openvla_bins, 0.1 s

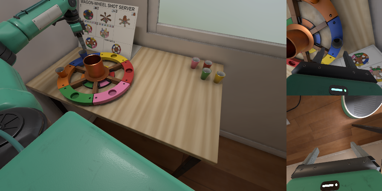R 549 284 218, 0 64 77, -85 -40 33, 110. L -346 -294 750, 1 63 78, -48 -68 56, 64. Base. Head 32 50. Camera 1318, 0 -64 -77

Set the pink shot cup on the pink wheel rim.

128 128 128 128 128 128 255 150 130 128 130 129 127 147 128 128 128 128 128
